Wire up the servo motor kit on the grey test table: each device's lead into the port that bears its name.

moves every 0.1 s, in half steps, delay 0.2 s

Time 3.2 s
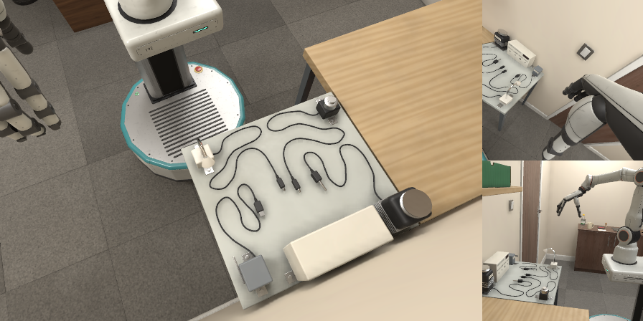C568 R418595323500600500544500410136t521485675i530648677m506649678r482650673l460647646e435521447

hold
B502505500
B507517500
B512531499
B515538499
B514535500
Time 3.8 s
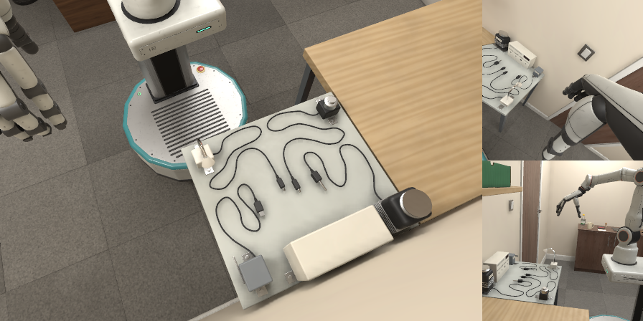C568 R424596324500600500544500410136t521484675i530648677m506649678r482650673l460647646e442521447

B510524500
B504510500
hold
hold
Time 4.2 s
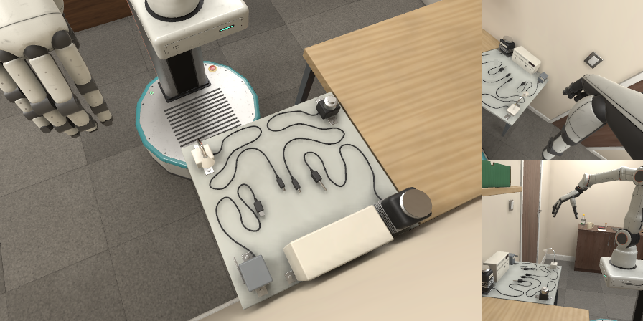C568 R437595325499600500544501410136t521484675i530648677m506649678r482650673l460647646e454521448

hold
hold
hold
hold
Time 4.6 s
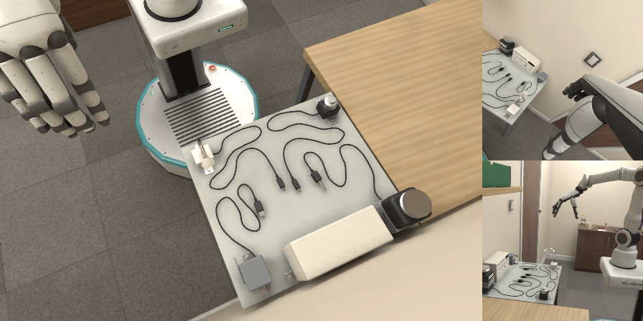C568 R436595325500600500544501410136t521484675i530648677m506649678r482650673l460647646e454521448

hold
Ri499500500m500496500
Ri497500500m500472496r500482502l500495503
Ri494500500m501433475r500445491l503462510
Ri493500499m502423441r502414454l509421491
Rm503447436r504430429l510417449
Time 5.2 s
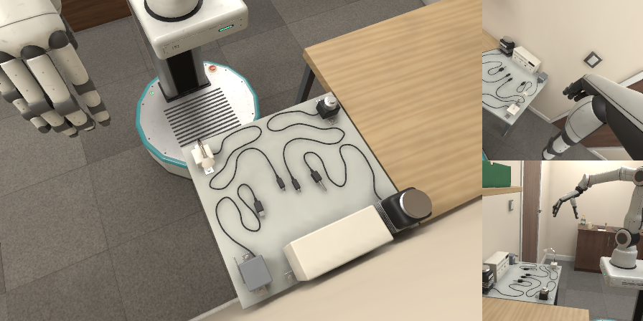C568 R436595325500600500544501410133t521485675i528648677m506630676r482638674l460643648e454521448

Rm502481456r502469438l505451434
Rm501497484r501494471l501490454
Rm500500495r501500493l499502482
Rt500501500i500501500r501500494l501501493
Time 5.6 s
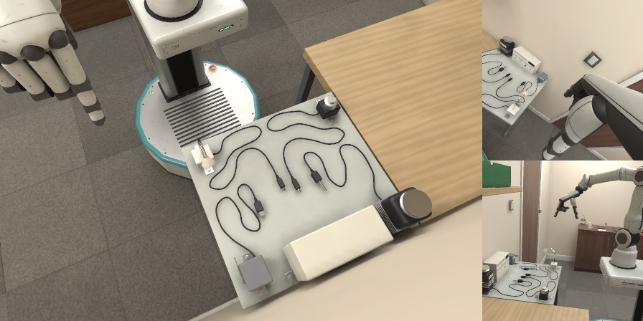C568 R436595325500600500544500410097t521484675i522643678m508562610r485557606l470553605e454521448

R509506499499502497500t500506501i500495500l501500496
R520512496497506495500t500511501i500490500
R532522494494508492500t500515501i500488500
R542530493493512489500t500513501i500489500
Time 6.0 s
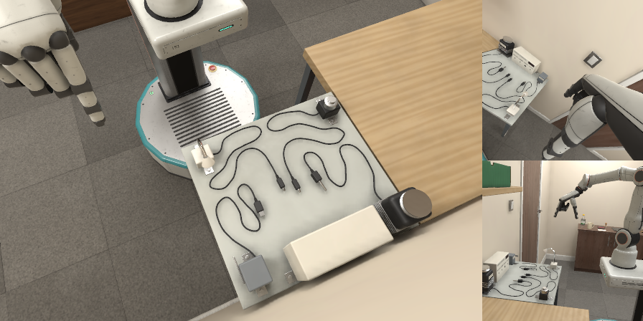C568 R438597324501600500543500410091t522488676i522639678m509562606r486557595l470555585e454521449

R554538490492516485500t499512500i499488500
R564544490491518482500t499512500i499488500
R571550490490522480500t500510500i500489500
R573550490492524479500t500510500i500489495
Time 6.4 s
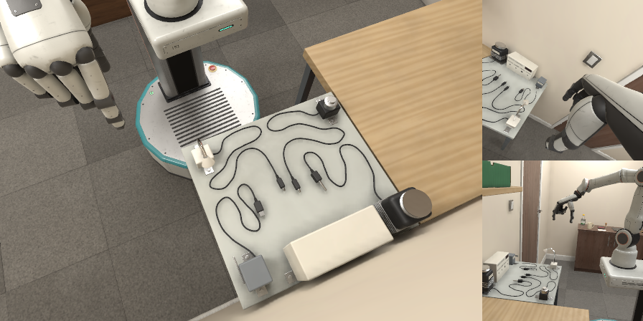C568 R448604322510599495533492406066t521505677i521624678m509562605r486557594l470555585e454522452

R573550490494524479500t500510499i500488488
R573552490494524479500t500509495i501488480
R574550493496524480500t500509490i502489484
R575548495498524480500t501509483i502490491
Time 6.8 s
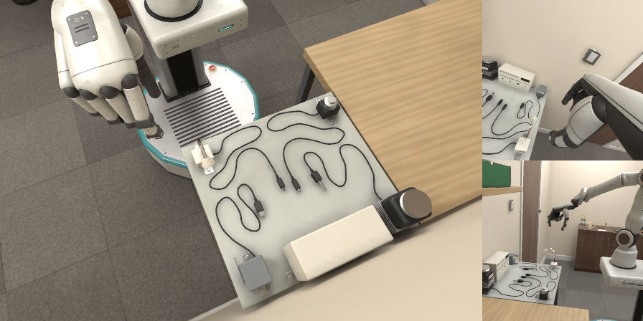C568 R465615319523597488515484402045t521519676i521607669m509562605r486557594l470555585e452522454

R577546498500526481500t501505490i502490498
R576544500501526484500t501505489i501489499
R578540501503526484500t502508494i501495500
R577536502505526485500t502511495i501495500
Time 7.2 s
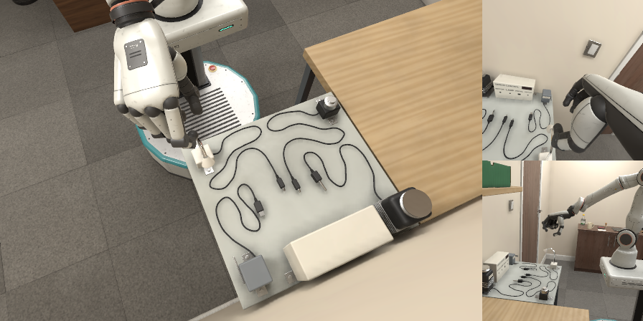C568 R482625317533593483494484402028t522529661i524594657m509562605r486557594l470555585e450521450

R578536505504526487500t501509498i500497500
R577532504506526489500t501506499
R578536507506528489500
R580542507508530490500t500502500
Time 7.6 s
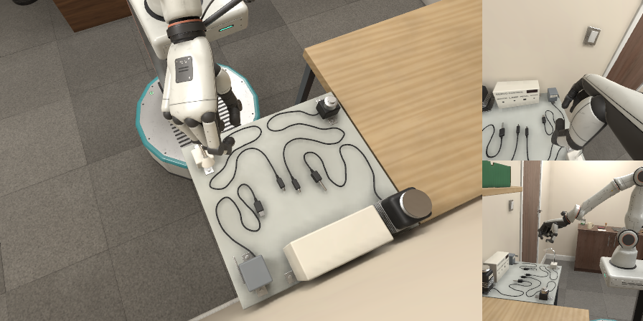C568 R497633317538590479476488404015t524539655i525588657m509562605r486557594l470555585e450521443

R577544509507530492500t500503500
R577550511508530494500t500503500
R571554513507530498500t500501499i500497499r500500499
R567558514506532500500i500499500
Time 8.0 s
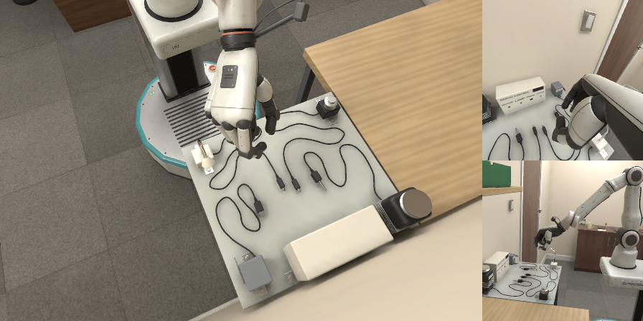C568 R516643319539588474451496413010t525544655i525588657m509562605r486557594l470555585e460522428

R563564514506534500500t500501499i501498499
R556564514504534499500t500502500i500501500
R551562517504532499500
R543558516504528499500
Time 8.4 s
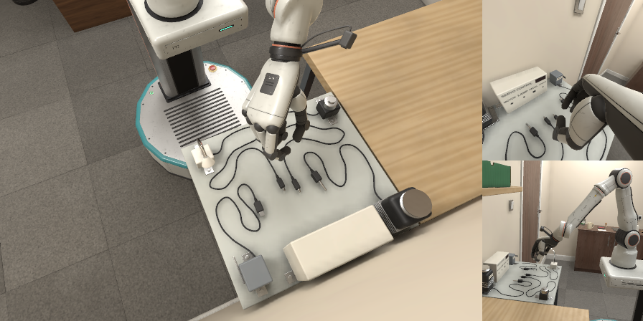C568 R530657321531590469431499428008t525545654i525587656m509562605r486557594l470555585e479529416

R532550513502522501500
R525544513502520501500
R519534513502516501500
R513524511502510501500
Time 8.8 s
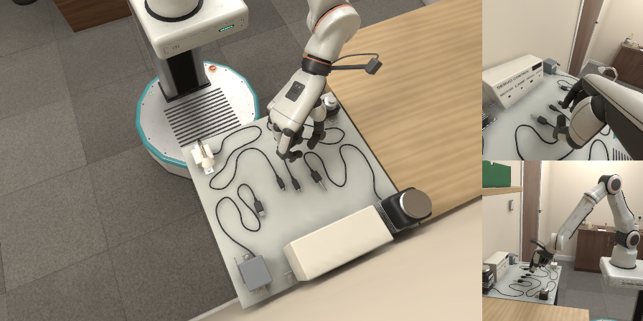C568 R539669324524590464417500444007t525546654i525588657m509562605r486557594l470555585e493538410

R506514506500506500500
hold
hold
hold
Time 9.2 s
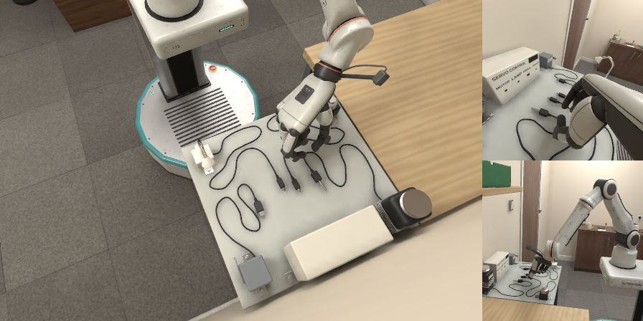C568 R541674326520591463413499451007t525546654i525588657m509562605r486557594l470555585e498541409

R497498501
hold
R496496501
hold
hold
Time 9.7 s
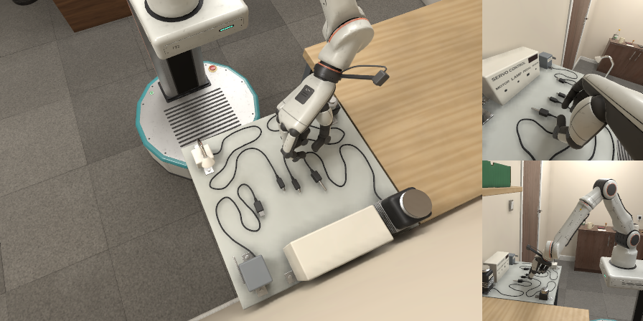C568 R541674326520591463413499451007t525546654i525588657m509562605r486557594l470555585e498541409

R497498501
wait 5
R503516486
R508532471502502501500
R508538469
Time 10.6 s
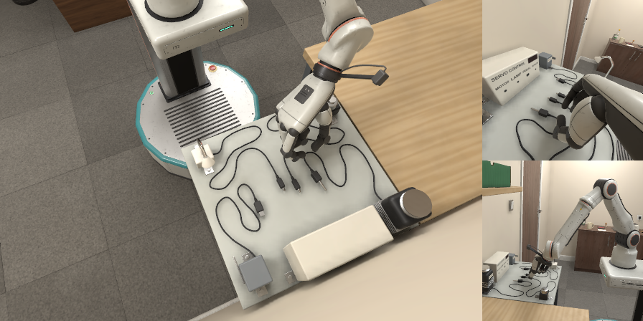C568 R541674326521591463413499451007t525546654i525588657m509562605r486557594l470555585e498542408

R508532477
R504528487
R500524494
R499518497
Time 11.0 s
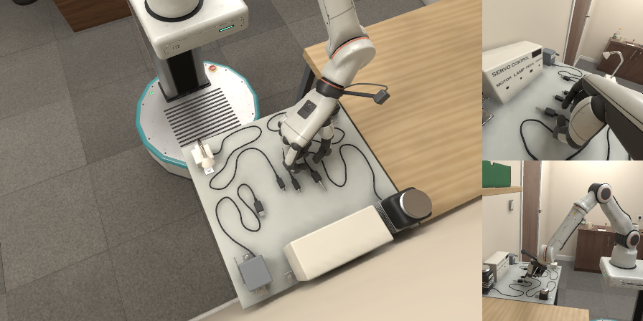C568 R543682320520591464412500452007t525546654i525588657m509562605r486557594l470555585e503548403

R498512499
R498504499
hold
hold
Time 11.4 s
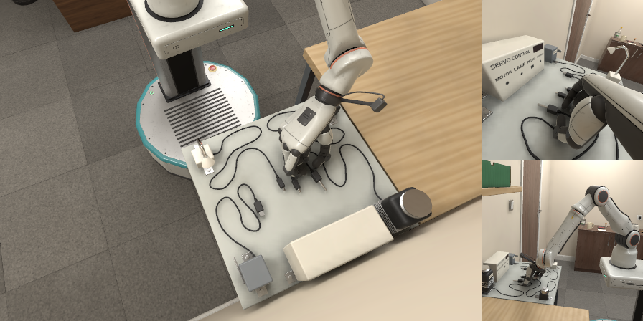C568 R544686319520591463413499452007t525546654i525587656m509562605r486557594l470555585e504550402

Rt499504501i500496501
hold
Ri500495500
R497502501t500503500i500495500
Ri501495500
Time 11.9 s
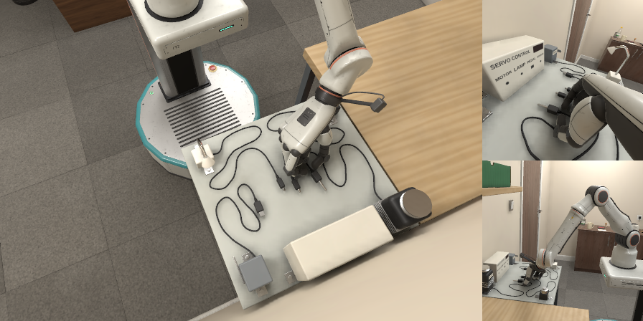C568 R544686319520591463413499451002t524550655i525584657m509562605r486557594l470555585e504550402

Rt500503500i501495500
Rt500503500i501495500
Rt499503500i500495500
Rt499503500i500496500
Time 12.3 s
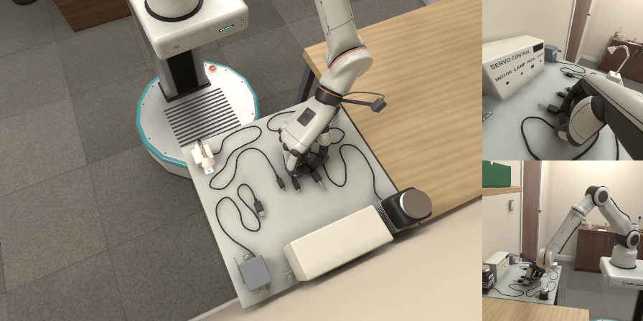C568 R544686319520591464413500451000t525553654i526579657m509562605r486557594l470555585e504550402

Rt499500500i500499499
Rt500503498i501496497m500500499r500500499l500500498
Rt500507497i501492496m500500495r500500496l501500496
Rt501509496i502490495l501501496
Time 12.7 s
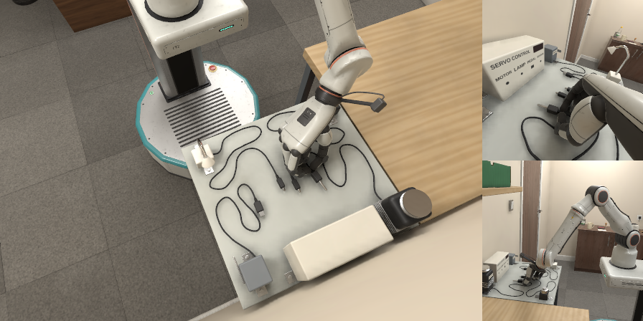C568 R544686319520591464413500451000t525554655i526577657m509562605r486557594l470555585e504550402

Rm500500495r500500496l501501496
Rm500500496r500500496l501501496
Ri501492496m500500496r500500496
Rm500500496r499501496l500501497
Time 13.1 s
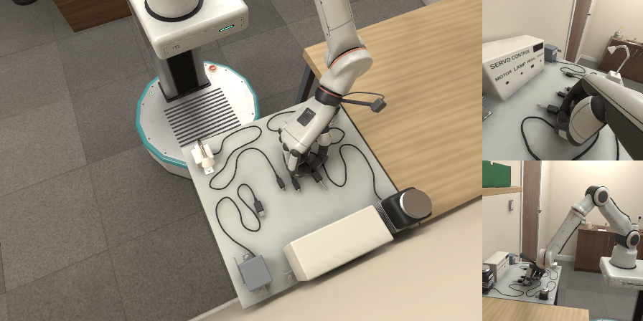C568 R544686319520591464413500451000t525554654i527575656m509562599r486557589l470556580e504550402

Rm500500496r499501496l500501497
Rm500500496r499501496l500501497
R497492501m500500496r500501496l500501497
R497480501m500501496
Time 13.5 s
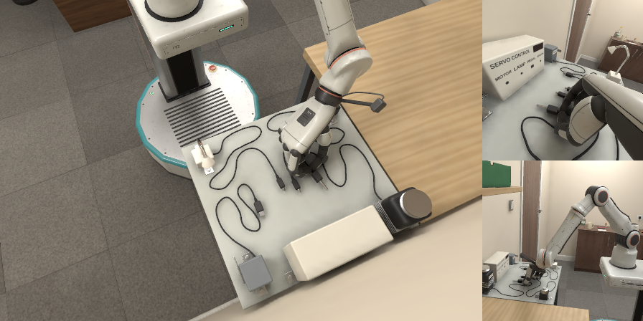C568 R544686319520591464413500451000t525554654i527575656m509562594r486557584l470558576e504550402

R502468494500502500500t500507497i501493496r500502498l500501498
R511460485499508497500t500505499i500496498m500502498
R521462473495512496500t500504499r499502499
R529470463492514497500m500500501r499502500l500500501
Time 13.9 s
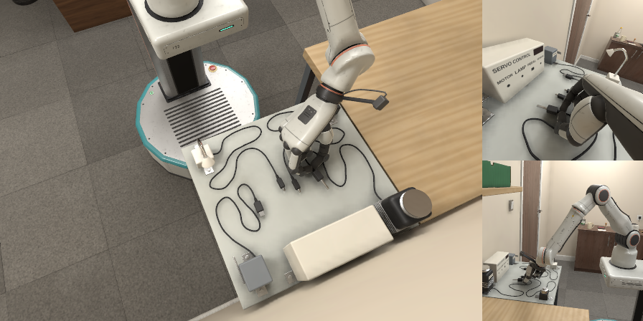C568 R544683319520591463412500452000t525554654i527575657m509563590r486558580l469559573e503549402

R530480459492514497500m500499503r500501501l501500502
R527486463493514496500m500499504r500500503l501499502
R518490470495510496500m500499504r500499503l501499503
R511496474m500500504r500499503l501499503
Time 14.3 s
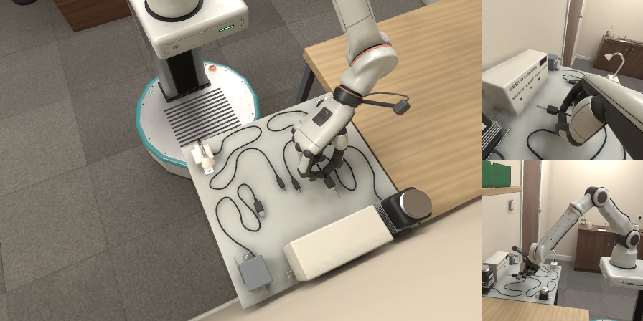C568 R551676310517589457407500462000t525554655i526575657m509563591r486560581l469559574e507554400

R506498483m500500503r500499503
Rm500500503l501499502
R500496500
Rm500501500r500500499l501500500
